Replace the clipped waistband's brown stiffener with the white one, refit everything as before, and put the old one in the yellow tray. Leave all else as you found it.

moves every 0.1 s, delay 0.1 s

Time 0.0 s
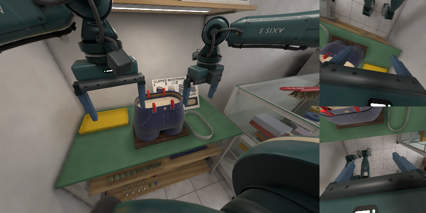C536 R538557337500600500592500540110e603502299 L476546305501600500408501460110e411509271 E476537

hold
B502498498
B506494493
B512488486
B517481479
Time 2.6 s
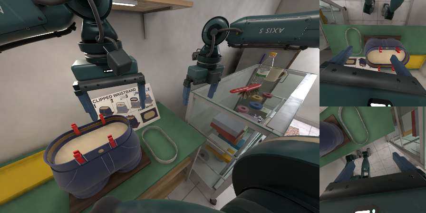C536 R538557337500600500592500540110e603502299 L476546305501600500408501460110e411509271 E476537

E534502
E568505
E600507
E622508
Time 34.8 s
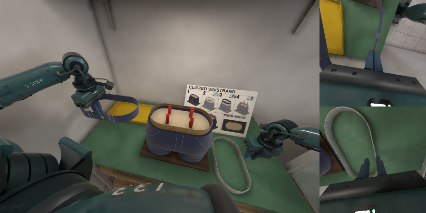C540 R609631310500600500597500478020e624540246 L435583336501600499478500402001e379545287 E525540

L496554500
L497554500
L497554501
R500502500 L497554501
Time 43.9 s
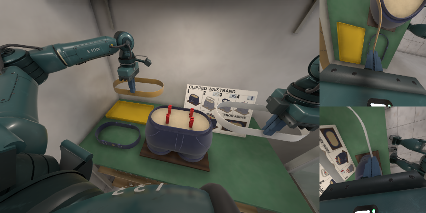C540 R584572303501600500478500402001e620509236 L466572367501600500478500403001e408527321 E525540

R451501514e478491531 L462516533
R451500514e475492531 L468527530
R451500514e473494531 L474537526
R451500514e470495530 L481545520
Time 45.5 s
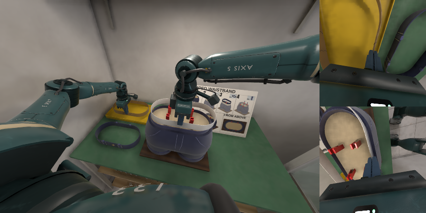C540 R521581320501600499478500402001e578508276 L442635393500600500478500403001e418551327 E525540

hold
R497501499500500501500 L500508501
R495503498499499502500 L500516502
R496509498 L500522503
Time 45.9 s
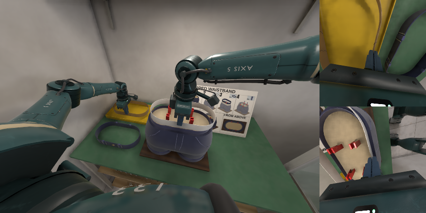C540 R520582320500600500478500402001e578508276 L442636393500600500478500403001e419552328 E525540

R498514500 L500524503
R499514500 L500519502
R500510500 L500511501
L500505501
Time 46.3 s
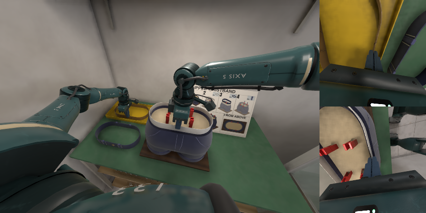C540 R519586320499600499479498402001e578510277 L442646394500600500478500402001e424558329 E525540

hold
R500501500 L500503500500500501500
hold
hold
R500500500499500500513 L500503500500500501513
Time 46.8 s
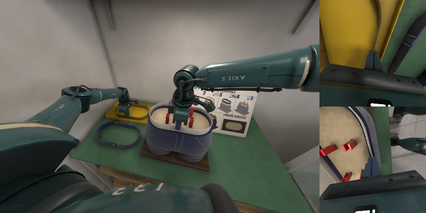C540 R519588320499600499479499402001e578511278 L442646395500600500478500402001e425559329 E525540

hold
hold
hold
R500498500 L500498500
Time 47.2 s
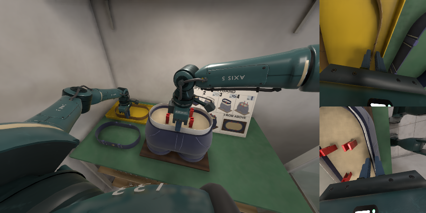C540 R519588320499600498479498402014e578511278 L442647394500600500478500402014e425559329 E525540

R500490500 L500490500
R502481500 L499482499
R508474499 L499477497
R515473499500500500518e510485489 L499477493500500500506
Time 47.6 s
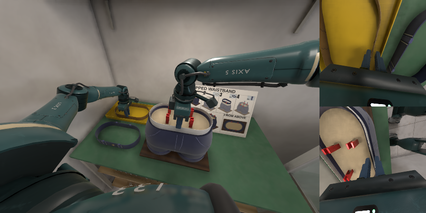C540 R520582320499600498479498402014e578509277 L442642394499600500478500403014e423556329 E525540

R529479498 L497484484
R541487496 L494494472
R550492495 L491500460
R554493495 L490501452
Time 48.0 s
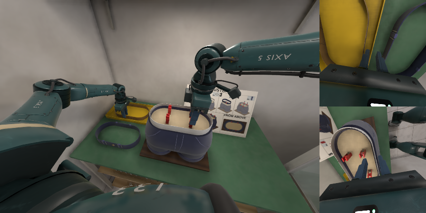C540 R534574318499600498479498402032e587505270 L440637385499600500478500403020e412550325 E525540

R555493495 L490502448
R555493495e531500474 L490503448
R555494494 L490503448
R555493494 L490502448
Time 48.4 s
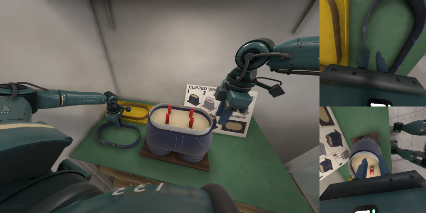C540 R555571317499600499479498402032e602505260 L436637366499600501478500403020e396547312 E525540

R555493495 L490502449
R555493496 L490503453
R554494495e517504477 L492502464
R551495495 L495501476
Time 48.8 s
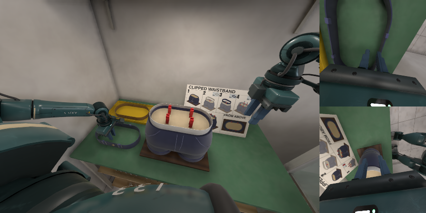C540 R582568314498600498479498402032e614508248 L431638342500600500478500402020e385545299 E525540

R540495496500500499500 L498501488
R527497498
R513498500
L500500500
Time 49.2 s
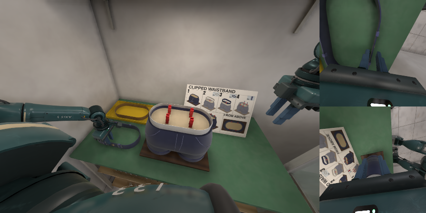C540 R597566313499600499479498402032e619510241 L430638337500600500478500403020e383544294 E525540

R499500500
hold
hold
hold
R500500500 L501506500
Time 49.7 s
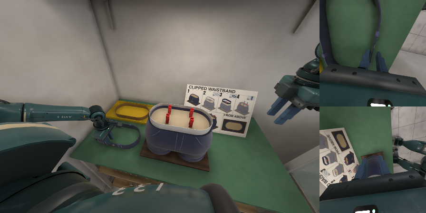C540 R597566313499600498479498402032e619510241 L430638337500600500478500403020e383544294 E525540

L502511499
L501513499
L500512499
L500507500
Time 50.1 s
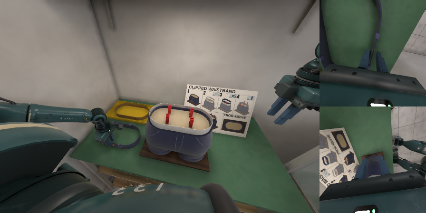C540 R597566313499600498479498402032e619510241 L430643337500600500478500403020e384545296 E525540

hold
L500500500
L500500500500500500480
L500501500
hold
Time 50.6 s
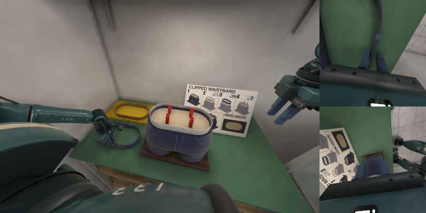C540 R597566313499600498479498402032e619510241 L431644337500600500478500403015e384545297 E525540

hold
hold
hold
L500499500
L500492500
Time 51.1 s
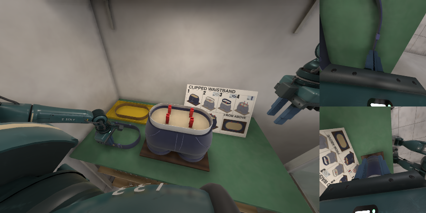C540 R597566313499600498479498402032e619510241 L431644337500600500478500403001e384545298 E525540

L501482500
L502468500
L504456500
L504450500
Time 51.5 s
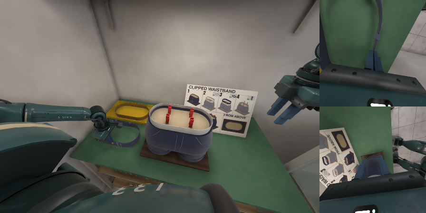C540 R597566313499600498479498402032e619510241 L431636337500600500478500402001e382543294 E525540

L505447500
Re500500501 L505445500500500499500e494501486
L505445500
L505445501
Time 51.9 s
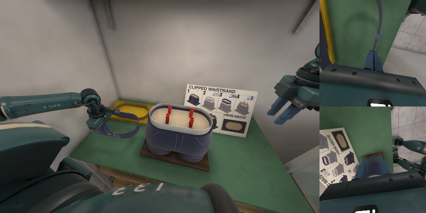C540 R597566313499600498479498402032e619510241 L433613337500600500478500403001e379542287 E525540

L505446500
L509446499
L515447499
L524451497
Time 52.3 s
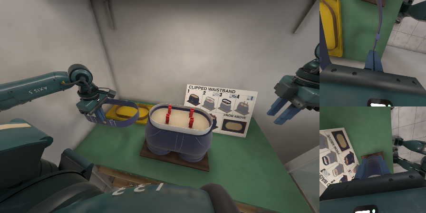C540 R597566313499600498479498402032e619510241 L435590337501600500478501403001e379542287 E525540

L532457495
L541467493
L547476491
L551486490e530484538
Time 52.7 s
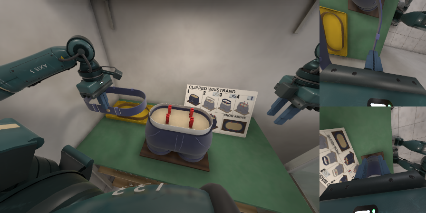C540 R597566313499600498479498402032e619510241 L449571334501600500478500403001e385538299 E525540

L553493490e532483536
L554497490e537483535
L554500489
L554501489
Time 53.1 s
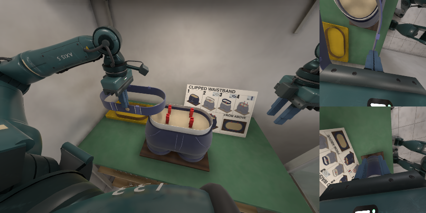C540 R597566313499600498479498402032e619510241 L471567330500600500478500403001e400531316 E525540

L554501489
L554501489501500499500
L554501489e552488519
L554501489e553489515
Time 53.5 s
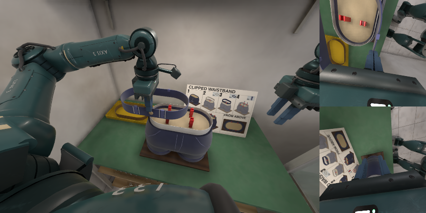C540 R597566313499600498479498402032e619510241 L492567325500600500478500403001e421526328 E525540

L551501490e552493511
L542506492e542497507
L530512495
L516517497
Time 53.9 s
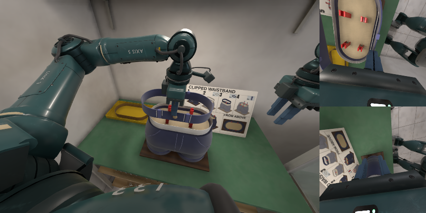C540 R597566313499600498479498402032e619510241 L514568320500600500478500403001e443523333 E525540

L506518499
L502512500
hold
hold
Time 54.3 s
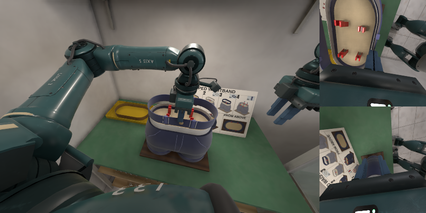C540 R597566313499600498479498402032e619510241 L521575319501600500478500402001e447526334 E525540

hold
L500504500
L501509500501500501500
L501515500
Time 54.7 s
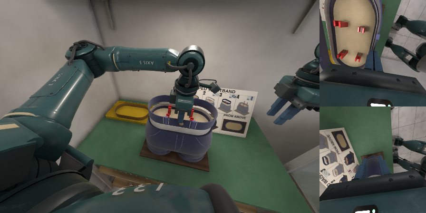C540 R597566313499600498479498402032e619510241 L521577319501600500478500403001e447526334 E525540

L501518500
L500518500
L499514500
L500509500
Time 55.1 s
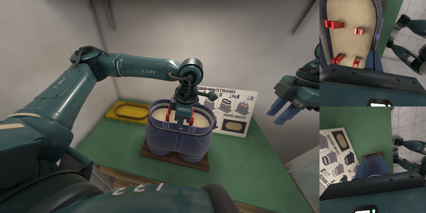C540 R597566313499600498479498402032e619510241 L521584319500600501478501403001e448529335 E525540

L500505500
L500502500
hold
hold
L500501500500500501513
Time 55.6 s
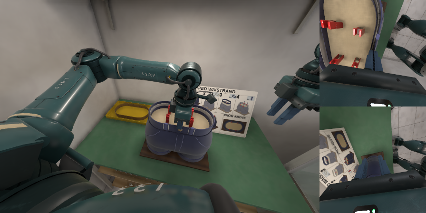C540 R597566313499600498479498402032e619510241 L521586319500600501478501403001e448531335 E525540

hold
L500501500500500500500
L500500500
L500495500
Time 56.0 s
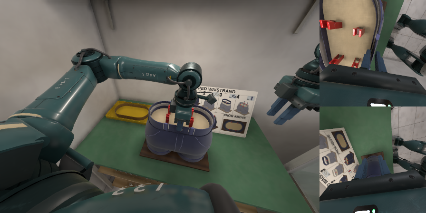C540 R597566313499600498479498402032e619510241 L521586319500600501478501403014e448531335 E525540

L500486500
L503481502
L508483504
L517489509499500500518
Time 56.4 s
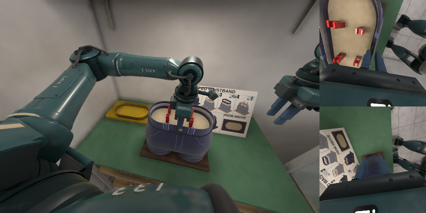C540 R597566313499600498479498402032e619510241 L522581320500600501478501403014e448529335 E525540

L528497516
L531502517
L526502514
L516501509
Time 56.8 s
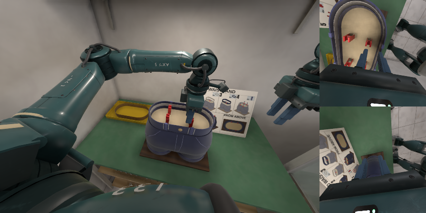C540 R597566313499600498479498402032e619510241 L532579325500600500478500403032e457528334 E525540

L506501504
hold
hold
L500500500
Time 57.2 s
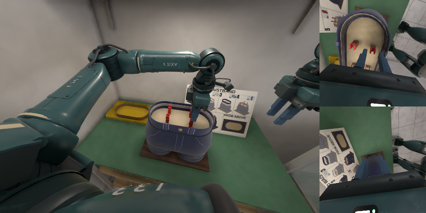C540 R597566313499600498479498402032e619510241 L536579327500600500478500403032e461528334 E525540

hold
L500503500
L499509500500500499500
L498513500e496504501
L499514500e497505501
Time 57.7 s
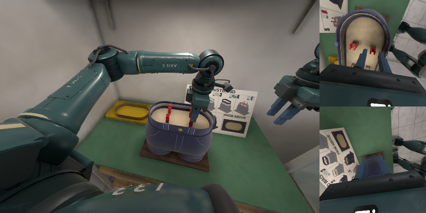C540 R597566313499600498479498402032e619510241 L536581327500600500478500403032e461529334 E525540

L500511500500500500468e501502500
L500506500e501501500
L501501500
hold
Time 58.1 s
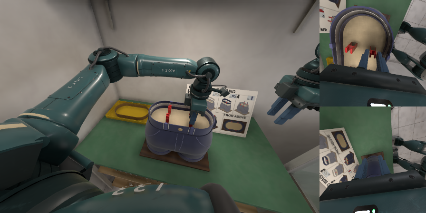C540 R597566313499600498479498402032e619510241 L536585327501600500478500402018e460530334 E525540

hold
hold
hold
L499493499
L499484497
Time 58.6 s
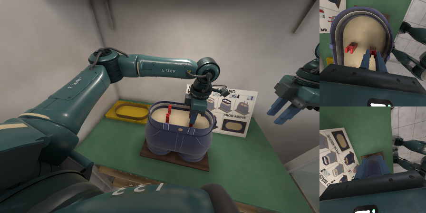C540 R597566313499600498479498402032e619510241 L536585327501600500478500402016e461530334 E525540

L499475495
L498471492
L497476487
L496485482
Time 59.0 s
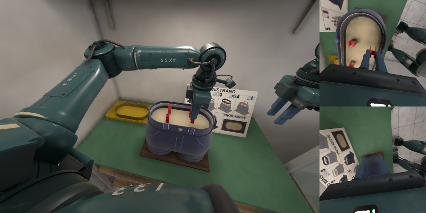C540 R597566313499600498479498402032e619510241 L535574325501600500478500403016e460526334 E525540

L496494481
L496500483
L498503490
L499503497
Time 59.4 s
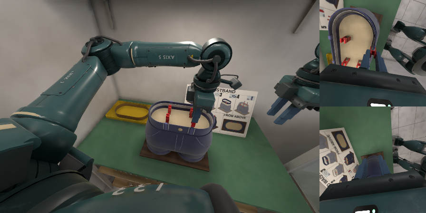C540 R597566313499600498479498402032e619510241 L534572318501600500478500403016e460523333 E525540

L500503500
hold
hold
hold
L500507500
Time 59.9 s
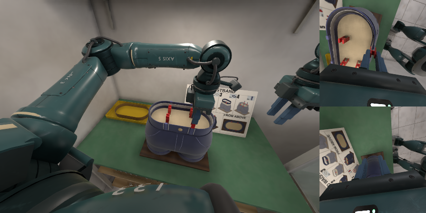C540 R597566313499600498479498402032e619510241 L533573317501600500478500402016e460524333 E525540

L500515500
L500518500
L500517500
L500517500
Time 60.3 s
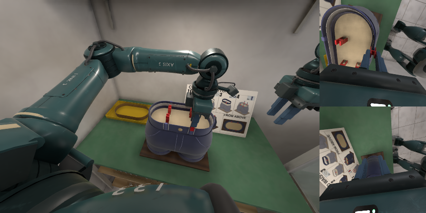C540 R597566313499600498479498402032e619510241 L533577317501600500478500402016e460526334 E525540

L500517500
L500513500
L500513500
L500507500
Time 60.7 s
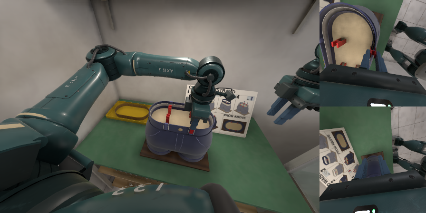C540 R597566313499600499479499402032e619510242 L534582318501600500478501402016e460528335 E525540

L500501499
L500499499
hold
hold
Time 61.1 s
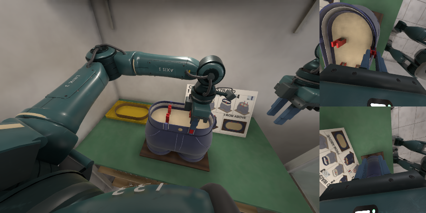C540 R597566313499600498479498402032e619510241 L533581317501600500478500402016e460528334 E525540

hold
L500499499500500500516
hold
hold
